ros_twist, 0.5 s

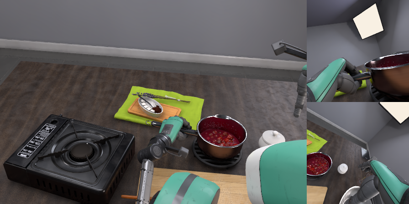R 543 66 350, 0 0 -100, 100 0 0, 96, tips 15 -12 123, 21 106 124, 4 106 125, -13 107 122, -28 104 102. L 594 369 72, 71 -29 -64, -70 -22 -68, 0, tips 15 -40 122, 21 -49 124, 5 -46 122, -12 -48 122, -28 -48 109. Camera -246 125 831, 73 34 -59, 44 -89 4

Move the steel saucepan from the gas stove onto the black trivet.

right_twist: {linear: {x: 0.000, y: 0.000, z: 0.000}, angular: {x: 0.00, y: 0.00, z: 0.00}}
right_gripper: {position: 0.096}
right_thumb: {thumb_x: 0.000, thumb_y: 0.000, thumb_z: 0.000}
right_index: {index_x: 0.000, index_y: 0.000, index_z: 0.000}
right_middle: {middle_x: 0.000, middle_y: 0.000, middle_z: 0.000}
right_ring: {ring_x: 0.000, ring_y: 0.000, ring_z: 0.000}
right_little: {little_x: 0.000, little_y: 0.000, little_z: 0.000}
left_twist: {linear: {x: -0.001, y: -0.001, z: -0.014}, angular: {x: 0.00, y: 0.00, z: 0.00}}
left_gripper: {position: 0.000}
left_thumb: {thumb_x: 0.000, thumb_y: 0.000, thumb_z: 0.000}
left_index: {index_x: 0.001, index_y: -0.003, index_z: 0.000}
left_middle: {middle_x: 0.000, middle_y: 0.000, middle_z: 0.000}
left_ring: {ring_x: 0.000, ring_y: 0.000, ring_z: 0.000}
left_little: {little_x: 0.000, little_y: 0.000, little_z: 0.000}
